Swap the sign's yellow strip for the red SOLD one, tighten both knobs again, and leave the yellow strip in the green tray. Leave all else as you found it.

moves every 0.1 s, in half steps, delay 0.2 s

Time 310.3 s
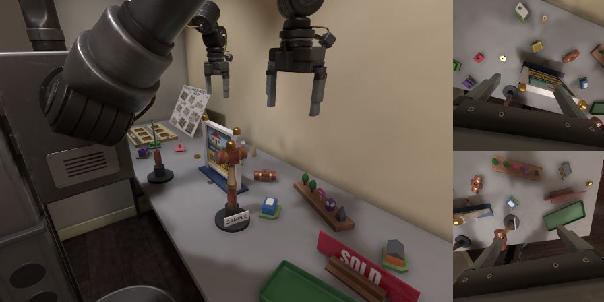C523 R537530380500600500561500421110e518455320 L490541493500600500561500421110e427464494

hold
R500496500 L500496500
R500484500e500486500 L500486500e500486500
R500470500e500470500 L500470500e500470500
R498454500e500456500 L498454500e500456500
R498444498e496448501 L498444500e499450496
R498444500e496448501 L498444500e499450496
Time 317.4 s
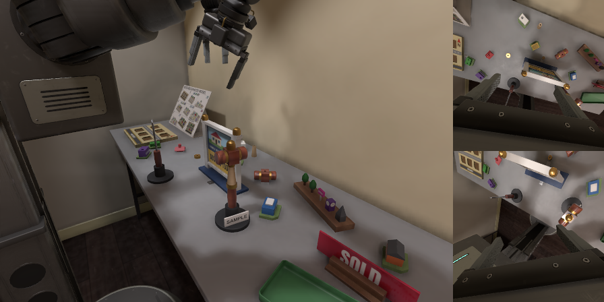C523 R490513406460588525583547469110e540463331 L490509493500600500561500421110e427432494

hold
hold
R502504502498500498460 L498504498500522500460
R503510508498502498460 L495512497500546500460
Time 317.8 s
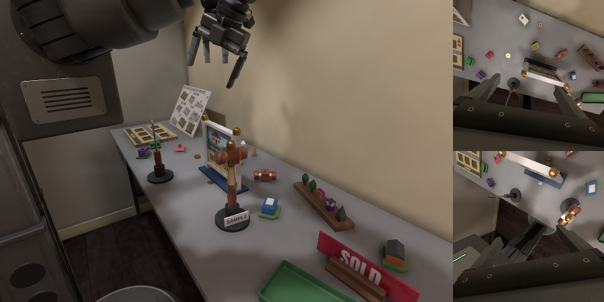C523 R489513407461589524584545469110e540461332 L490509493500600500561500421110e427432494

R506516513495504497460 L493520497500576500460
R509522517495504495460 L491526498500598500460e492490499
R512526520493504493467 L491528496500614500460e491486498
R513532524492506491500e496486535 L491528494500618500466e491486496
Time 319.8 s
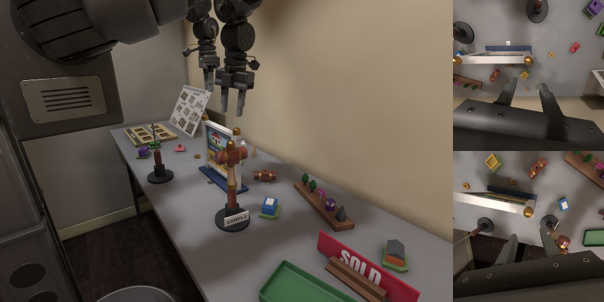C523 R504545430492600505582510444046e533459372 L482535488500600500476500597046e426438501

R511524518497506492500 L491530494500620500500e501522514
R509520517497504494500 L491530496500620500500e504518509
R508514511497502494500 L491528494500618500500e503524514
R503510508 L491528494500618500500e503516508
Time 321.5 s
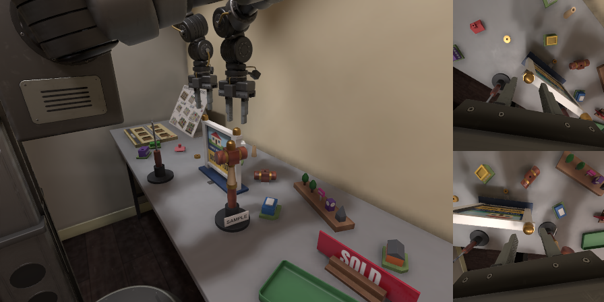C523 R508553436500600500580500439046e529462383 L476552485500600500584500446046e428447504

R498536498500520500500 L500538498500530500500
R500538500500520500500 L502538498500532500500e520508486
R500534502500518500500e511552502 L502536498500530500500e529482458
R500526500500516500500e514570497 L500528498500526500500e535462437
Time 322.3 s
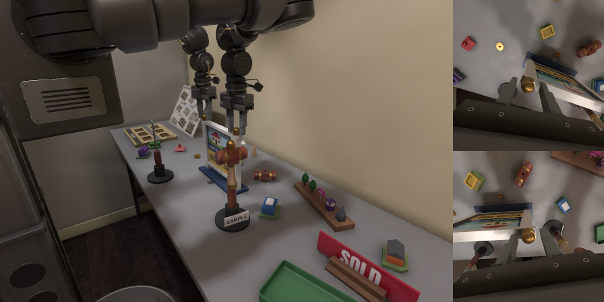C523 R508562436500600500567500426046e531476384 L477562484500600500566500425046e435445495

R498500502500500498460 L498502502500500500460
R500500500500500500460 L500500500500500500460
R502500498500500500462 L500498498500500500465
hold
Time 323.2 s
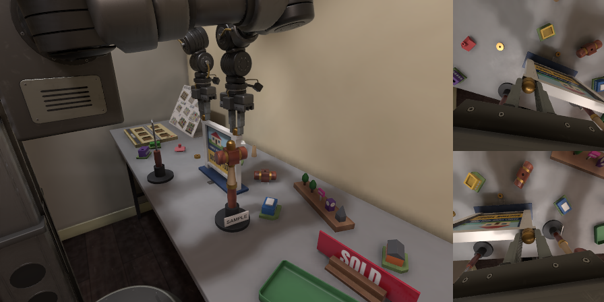C523 R508562436500600500567500426026e531476384 L476563485500600500565500424026e436445495

R498500500500450500500e489454506 L500498498500450500500e483534542
R500500500500402500500e483434509 L500498498500400500500e468572579
R500498500500370500500 L500498498500368498500e467578577
R498498500500366500500 L500498498500366498500
R500498500500366500500 L500498498500366498500
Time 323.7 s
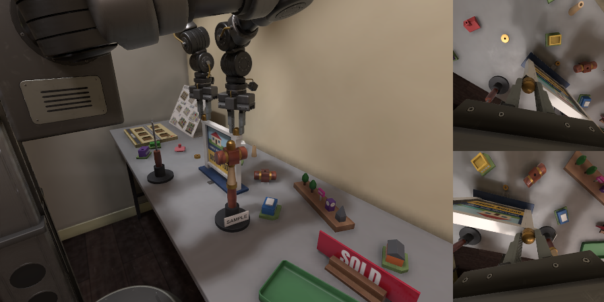C523 R508562436500600500595500470026e529467385 L476562485500600501595501467026e432454505

R500498500500368500500 L500498498500368498500
R498498500500366500500 L500498498500366498500
R498498500500366500500 L500498498500366498500
R498498500500368500500 L500498498500366498500
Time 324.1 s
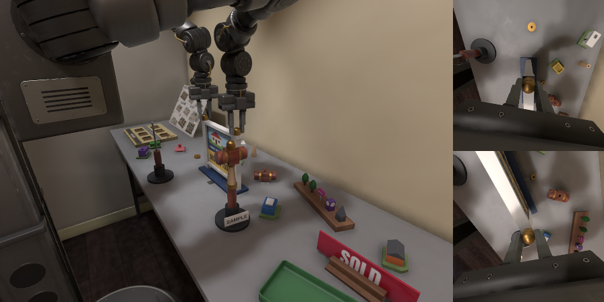C523 R508562436500600500589500546026e528465386 L477562485499600501590500544026e431459508

R498498500500368500500e489474506 L500498498500366498500e492520514
R498498500500368500500 L500498498500368498500
R498498500500366500500e485472509 L500498498500366498500e495510507
R498498498500366500500 L500498498500366498500
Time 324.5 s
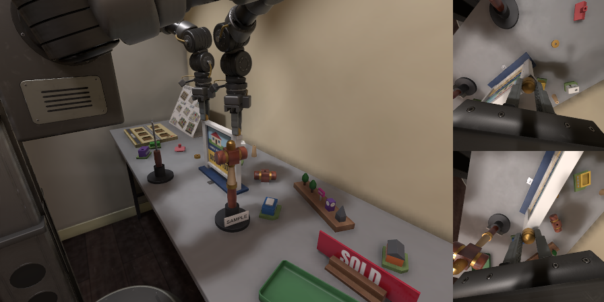C523 R508562436500600500509500600026e526460387 L477562485499600500511500599026e429465512

R498498498500368500500e483472509 L500498498500368500500
R498498498500366500500e492488503 L500498498500368500500
R498498498500368500500 L500498498500368500500e499514504
R498498498500368500500e498498502 L500498498500368500500e498498498
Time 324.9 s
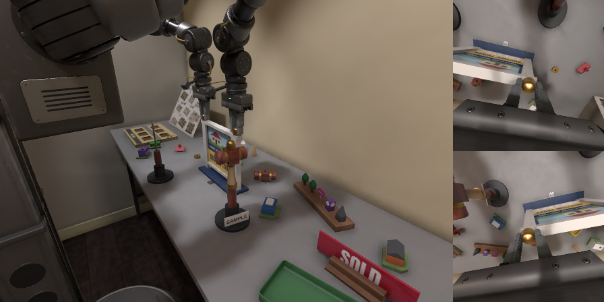C523 R508562436500600500435500576026e524456388 L477562485500600500437500578026e428467513

R498498498498366500500e502504500 L500498498500366500500
R498498498498368500500 L500498498500368500500e502496498
R498498498500366500500e500500500 L500498498500366500500e500498500
R498498498500366500500e504504497 L500498498500366500500
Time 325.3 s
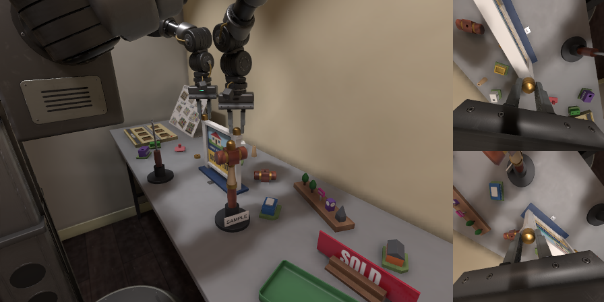C523 R508562436500600500401500486026e523455389 L476562485500600500401500489026e428469513

R500498498500366500500 L500498498500366500500e500500500
R500498498500368500500e502502500 L500498498500368500500e500498498
R500498498500368500500 L500498498500368500500e500500500
R500498498500368500500 L500498498500368500500e497508505
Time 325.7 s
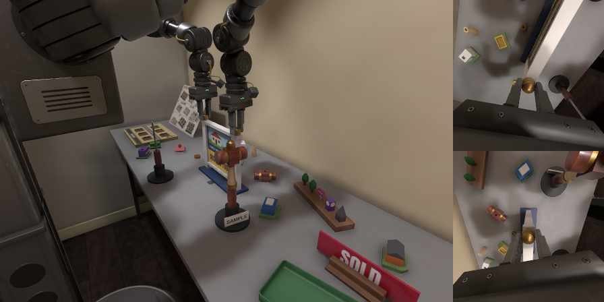C523 R508562436500600500440500420026e523455388 L476562485500600500438500422026e428469513

R500498498500372500500 L500498498500370500500
R500498500500400500500 L500498498500398500500e500498500
R500498500500430500500 L500498498500430500500e500488498
R500498500500450500500 L500498498500450500500
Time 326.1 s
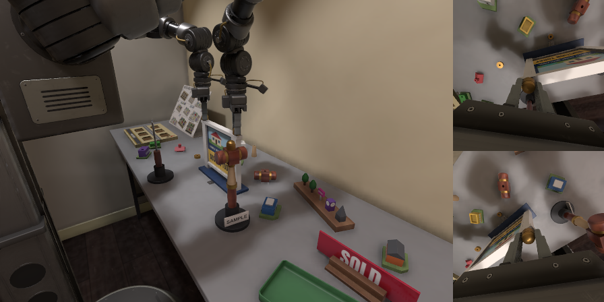C523 R508562436500600500522500402026e522453389 L476562485500600500520500402026e428470514

R500498500500454500500e487486508 L500498498500454500500
R498500500500454500500e462462523 L502498498500456498500e497524507
R498500500500460500500e426436542 L502498498500460500500e493560516
R500498500500474500500e436448536 L500498498500474500500
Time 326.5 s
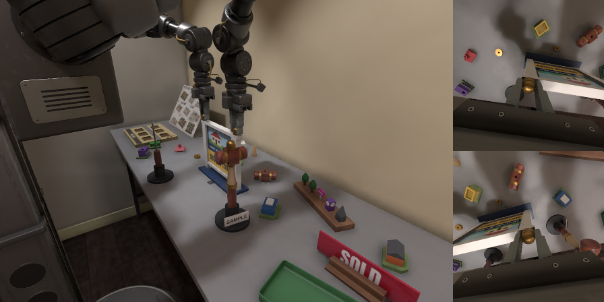C523 R508562436500600500558500419026e518449392 L476562485500600500556500417026e428471514

Le497532507
hold
hold
hold
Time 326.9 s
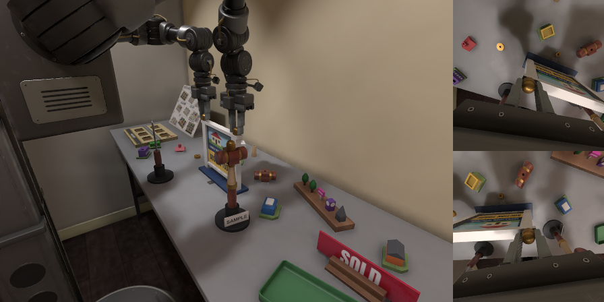C523 R508562436500600500567500426026e510442396 L476562485500600500565500424026e428478515

hold
R500498500500502498510 L500498500500502500510
R500498500500502498509 L500498500500500500509
hold
L500500500500500500500
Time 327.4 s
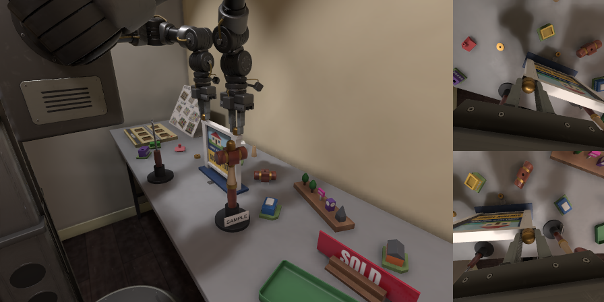C523 R508562436500600500567500425030e510442396 L477562485500600500565500424035e427478516

R498500500500514500500e511508494 L500500498500516500500e502488500
R498502500500558500500e550538472 L500500498500560500500e504452491
R500502498500604500500e579570457 L500500500500604500500e504442487
R503500495500628500500e570570461 L502498500500628500500
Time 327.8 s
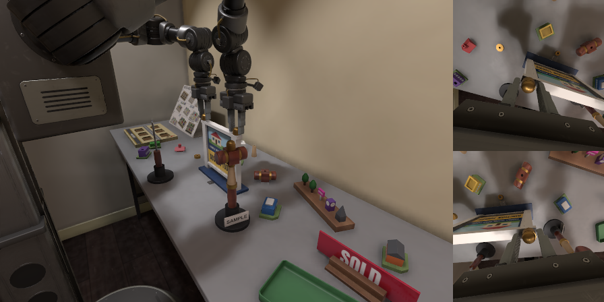C523 R508562436500600500562500421035e510442396 L476562485500600500560500420035e428478515

R504500497500632500500 L502500498500632500500
R500500500500634500500 L498500500500634500500
R496500503500634500500 L496500503500634500500e502476491
R496500503500632500500 L498498502500632500500
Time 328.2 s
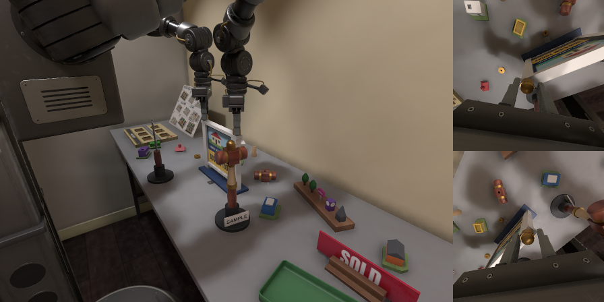C523 R508562436500600500471500404035e523455388 L477562484500600500469500405035e429468513

R500500500500632500500 L500498498500634500500
R502500498500632500500e511520494 L502498498500632500500
R500500498500634500500 L500500498500634500500
R498500500500634498500 L498500500500632500500
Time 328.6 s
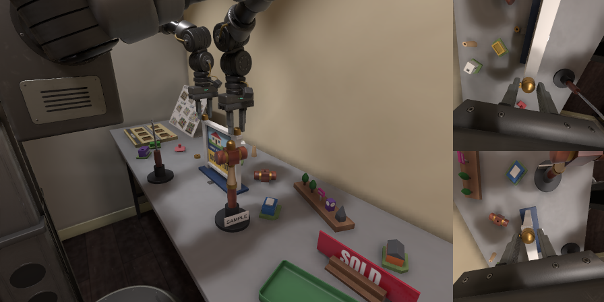C523 R508562436500600500412500452035e526459387 L476562485500600500411500454035e429465512

R498500500500632498500 L498500500500632500500
R498500500500632500500e508520497 L500500500500632500500
R500500500500634500500e506512497 L502498500500636500500
R502500500500634500500 L500500498500634500500
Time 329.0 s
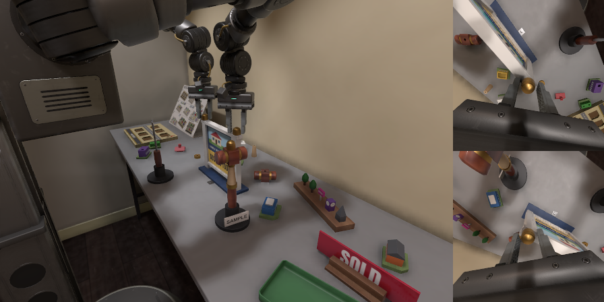C523 R507562436500600500413500549035e528465386 L476562485500600500414500551035e430460509

R500500500500632500500e506516497 L500498500500632498500e499492496
R500500500500634500500 L498500500500632498500
R498500500500634500500e502508498 L500500502500634500500e498500502
R500500500500634500500e500500500 L500500500500634500500e500506502
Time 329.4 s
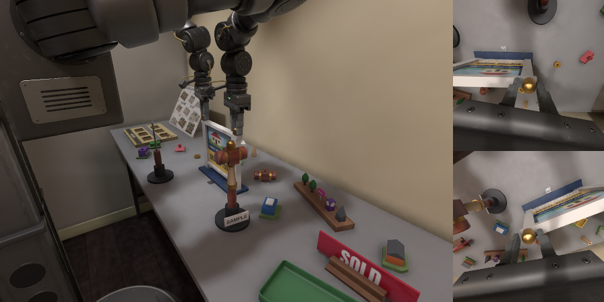C523 R508562436500600500472500596035e529467385 L477562484500600500475500597035e431457508

R500498500500632498500 L502500500500634500500
R500498498500632500500e498496502 L500500500500634500500e498504502
R498500500500634500500e500498500 L498498500500634500500
R500500500500636500500 L498500498500634500500e499506504
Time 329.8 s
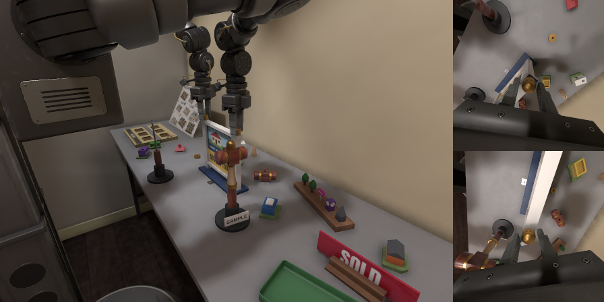C523 R508562436500600500557500582035e530468385 L477562485500600500560500580035e430458508

R500502500500634500500e500500500 L500500500500634500500
R502500500500634500500 L500500500500634500500
R500498500500622500500e500502500 L500498500500622500500
R498500498500594500500 L500498498500594500500
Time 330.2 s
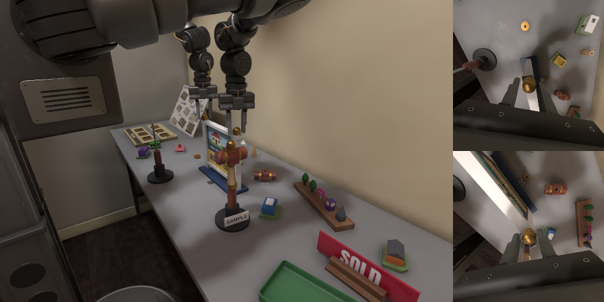C523 R508562436500600500600500505035e530469385 L476562485500600500600500503035e430458508

R500498500500564500500 L500500500500564500500
R500500500500548500500 L500500500500548500500
R500500500500544500500 L500500500500544500500e504484489
R498500500500544500500e508526497 L502502498500544500500e517456458
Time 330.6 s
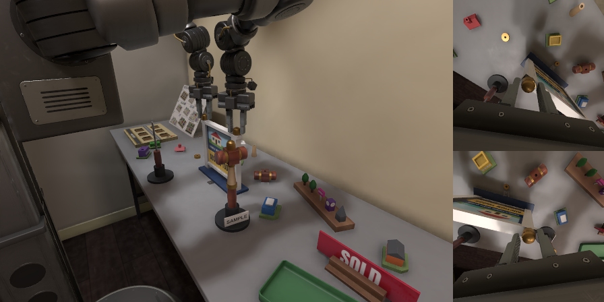C523 R508562436500600500586500448035e530470385 L476562485500600500584500446035e431454505

R500500498500538500465e509538494 L500500500500538500465e529432427
R500500498500524500500
R502500498 L500496500500508500500
hold
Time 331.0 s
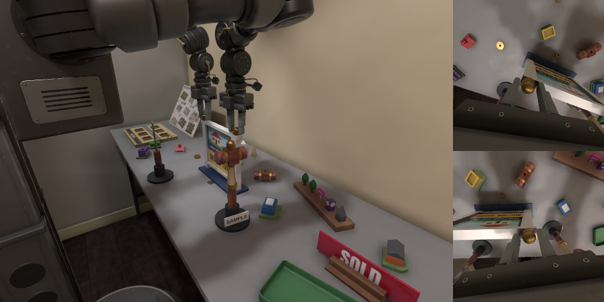C523 R508562436500600500568500427035e531474384 L477562485500600500566500425035e434447498

hold
L500500498
hold
hold
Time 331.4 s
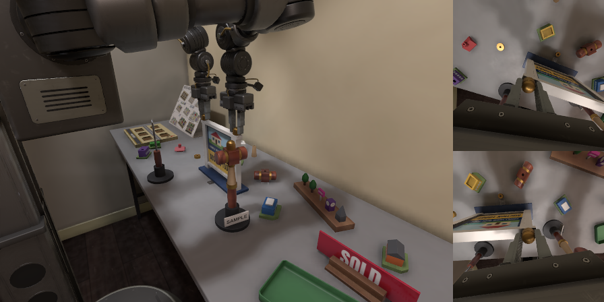C523 R508562436500600500567500426026e532476383 L476562485500600500565500424026e436445495

R498500500500450500500e489458506 L500500498500450500500e485530537
R500500500500400500500e483438509 L500500498500400500500e471568574
R500500500500370500500 L500500498498370498500e471578574
R500500500500366500500 L500500498498366498500
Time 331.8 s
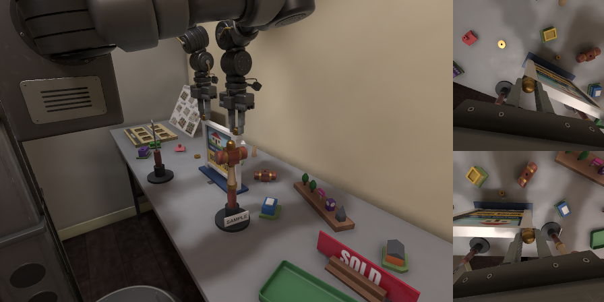C523 R508562436500600500580500440026e531473384 L476562485500600501579501438026e435446497

R500500500500366500500 L500500498498364498500
R500500500500366500500 L500500498500364498500
R498500500500368500500 L500500498500366498500
R498500500500366500500 L500500498500366498500
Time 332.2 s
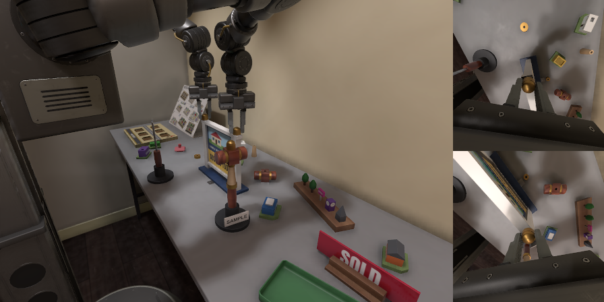C523 R508562436500600500597500525026e529465385 L476562485500600500597500522026e431457508

R498500500500368500500 L500500498500366498500
R498500500500366500500e487474508 L500500498500366498500e494522511
R498500500500366500500 L500500498500366498500
R498500500500366500500 L500500498500366498500e495510507
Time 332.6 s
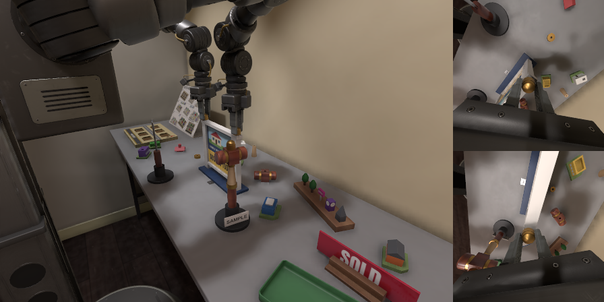C523 R508562436500600500530500595026e527461386 L477562485500600500533500594026e429464511

R498500500500368500500 L500500498500366500500
R498500498500366500500e483474509 L500500498500364500500
R498500498500366500500e491486506 L500500498500366500500
R498500498500368500500 L500500498500368500500e497516507
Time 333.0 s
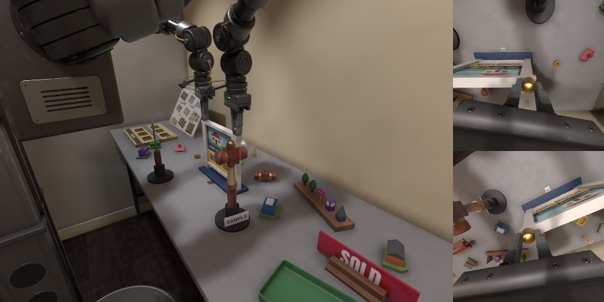C523 R508562436500600500454500589026e525457388 L477562485500600500456500590026e429465512

R498500498500366500500e498498502 L500500498500366500500e500502500
R498500498500366500500e500500500 L500500498500366500500
R498500498500366500500e506508497 L500500498500366500500e500496500
R498500498500366500500 L500500498500366500500e500498500
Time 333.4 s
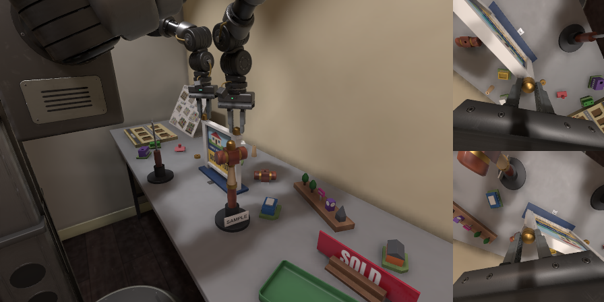C523 R508562436500600500400500509026e523455388 L476562485500600500401500511026e428468513

R498500498500366500500e502504500 L500500498500366500500
R500500498500366500500 L500500498500366500500e500500500
R500500498500366500500e504506497 L500500498500366500500
R500500498500368500500 L500500498500368498500e496500503
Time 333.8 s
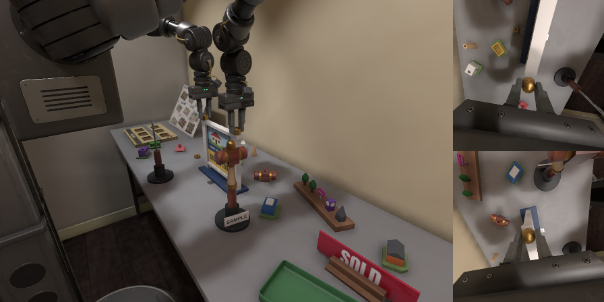C523 R508562436500600500424500435026e523454389 L476562485500600500422500437026e428468513

R500500498500368500500 L500500498500368498500
R500500498500372500500 L500500498500372500500e500510502
R500500500500398500500 L500500498500398500500e500500500
R500500500500432500500 L500500498500430500500e500488498
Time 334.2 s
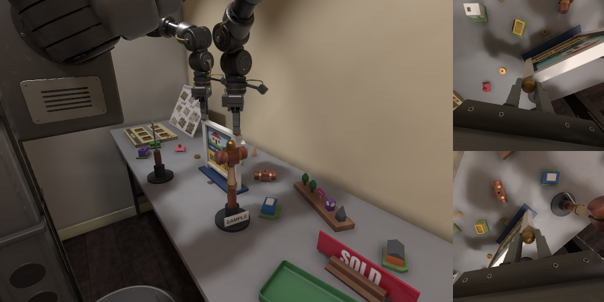C523 R508561436500600500502500400026e522454389 L476562485500600500499500400026e428469514

R500500500500450500500 L500500498500450500500
R500500500500456500500 L500500498500456500500
R498500500500456500500e471470518 L500500498500456500500e497520507
R498502500500460500500e430438541 L502500498500460500500e495560515
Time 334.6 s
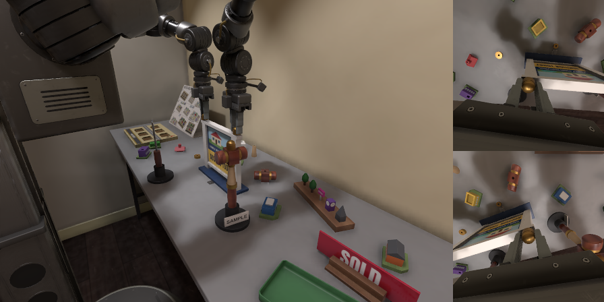C523 R508561436500600500551500414026e520451390 L476562485500600500549500413026e428469513

R500500500500472498500e428442542 L500500498500472500500e495566515
hold
hold
hold
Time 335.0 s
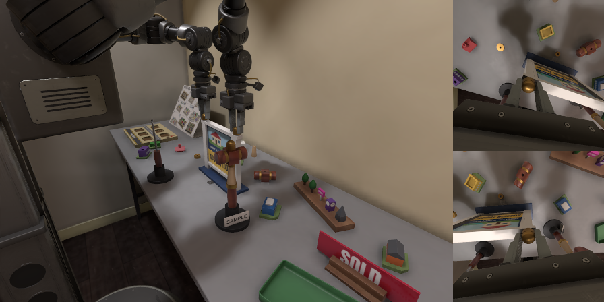C523 R508561436500600500567500426026e511442395 L476562485500600500565500424026e428477515

R500500500500502500510 L500500498500500500510
R500500500500500500509 L500500498500500500509
R500500500500500500500
L500500500
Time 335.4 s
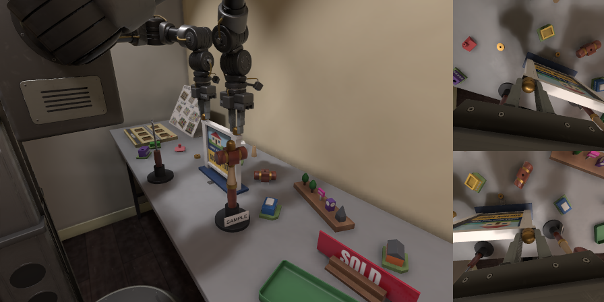C523 R508561436500600500567500426028e510442396 L476562485500600500566500424027e427478516

R500500500500510500500 L500500500500510500500
R498500500500550500500e539530479 L500500500500550500500e501464494
R498500500500596500500e576566458 L500500500500596500500e502450491
R502500498500626500500e576574458 L500498500500626500500
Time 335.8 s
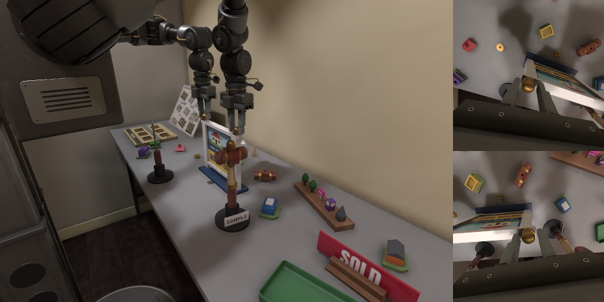C523 R508561436500600500564500423035e510442396 L476562485500600500562500421035e428478515

R506500497500634500500 L502500498500634500500
R502500500500632500500 L500500500500634500500
R496500501500632500500 L498500502500632500500e504476491
R496500501500632498500 L496498503500632500500
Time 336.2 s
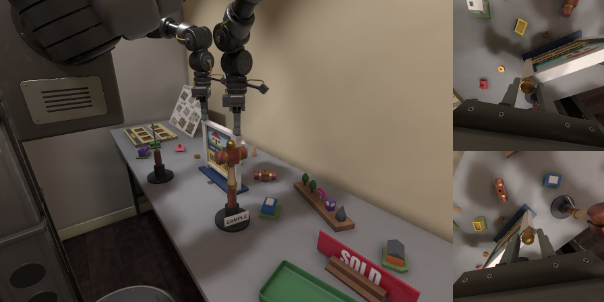C523 R508562436500600500486500401035e522453389 L477562484500600500484500401035e428471514

R500500500500634498500 L500498500500632500500
R502500498500632500500 L502500498500632500500e504476489
R502500500500632500500 L502500498500634500500
R500500500500632500500e511522494 L500498500500634500500
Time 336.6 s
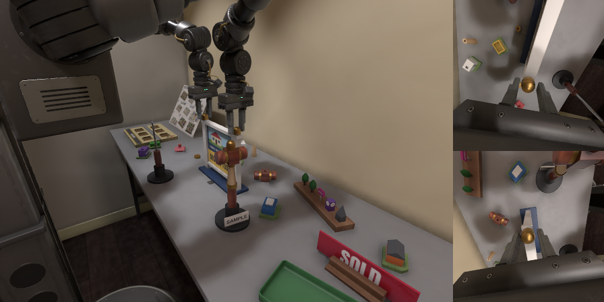C523 R508561436500600500414500448035e525458387 L476562485500600500413500450035e428466513

R498500500500632500500 L498498500500632500500
R498500500500632500500 L498500500500632500500
R498502500500632500500e504512497 L500500500500632500500e507474484
R500500500500632498500 L502500500500632500500
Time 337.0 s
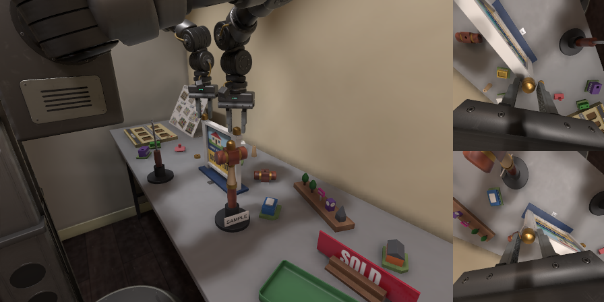C523 R508561436500600500406500535035e528463386 L476562485500600500407500537035e429461510

R500500500500632498500 L500500500500632498500e501488494
R500500498500634500500 L498500500500634498500
R500500500500634500500e505512495 L498500500500634500500e500496500
R500500500500632500500e500496500 L500498500502632500500e500500500
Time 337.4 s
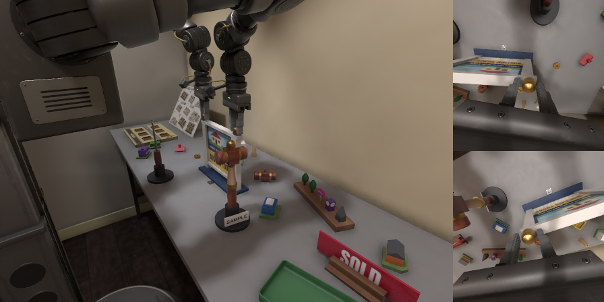C523 R508561436500600500480500598035e529468385 L476562485500600500482500598035e430457508

R500498500500634500500 L502500498500632500500e500506502
R500500500500634500500e498494500 L500500500500634500500
R500500500500632500500 L500500500500632500500e498502502
R500498500500632500500e500502500 L500498500500632500500
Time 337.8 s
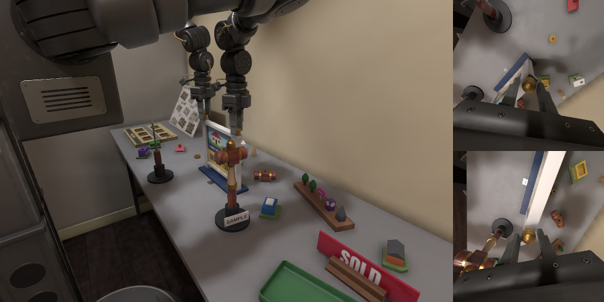C523 R508561436500600500555500584035e529468385 L476562485500600500556500583035e430457508

R498500498500634500500e500500500 L500500500500632500500e499506504
R500500500500634500500e498498502 L500500500500634500500
R500500500500628500500 L500500500500628500500
R500500500500600500500 L498500500500600500500
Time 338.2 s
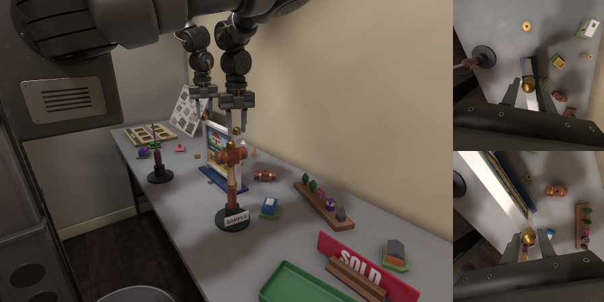C523 R508561436500600500600500509035e530468385 L477562485500600500600500508035e430457507

R500500500500568500500 L500498500500570500500
R500500500500548500500 L500500500500550500500
R498500500500544500500 L500500500500544500500
R498500500500544500500 L500502498500544500500e514462465
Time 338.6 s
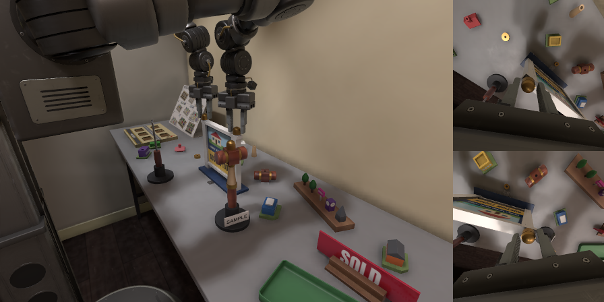C523 R508561436500600500586500450035e530470384 L477562485500600500585500447035e431455506

R500500500500540500465e507532495 L500500498500540500465e529428426
R500500498500526500500 L500496500500526500500e526436430
hold
hold
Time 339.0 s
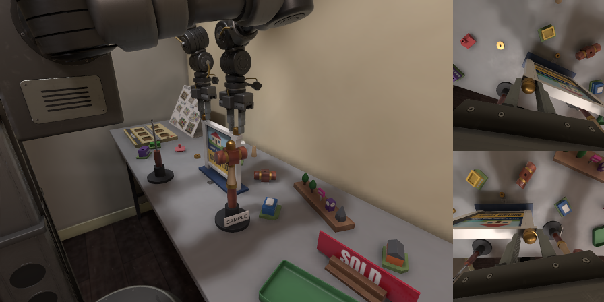C523 R507562437500600500569500427034e531473384 L476562485500600500567500426027e434448499

hold
hold
R498498500500450500500e491458506 L502496498500450500500e483530542
R500498500500400500500e485440509 L502496498500400500500e469568577
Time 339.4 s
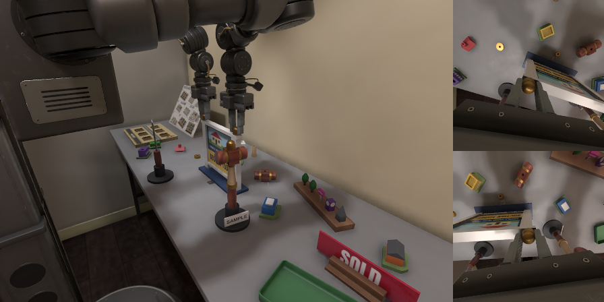C523 R508562436500600500567500426026e531475384 L476562485500600500565500424026e436444495

R500498500500370500500 L500496498500370498500e469576575
R498498500500366500500 L500496500500366498500
R500498500500366500500 L500496498500366500500
R500498500500368500500 L500496498500366500500
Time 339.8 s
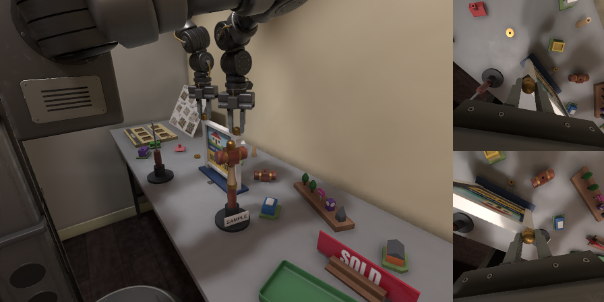C523 R508562436500600500598500480026e529468385 L476562485500600500598500478026e432454505

R498498500500368500500 L500496498500366498500
R498498500500366500500 L500496498500366498500
R498498500500366500500e489474506 L500496498500368500500
R498498500500368500500 L500494498500370500500
